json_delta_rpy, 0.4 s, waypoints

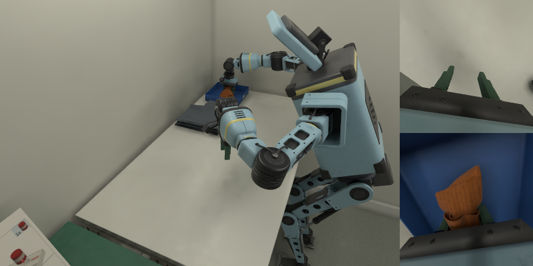R 650 -416 18, 0 0 -100, 100 0 0, 43. L 382 359 146, 0 0 -100, 57 -82 0, 56. Base. Camera 73 1219 839, 37 -75 -55, -90 -43 -2

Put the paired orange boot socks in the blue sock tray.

{"right": {"position": {"x": 0.1, "y": -0.2, "z": 0.0}, "rotation": {"roll": 0.0, "pitch": 0.0, "yaw": 0.1}, "grip": 0.56}, "left": {"position": {"x": 0.0, "y": -0.1, "z": 0.1}}, "base": {"forward": -0.2, "left": 0.1, "turn_left": 0.0}}
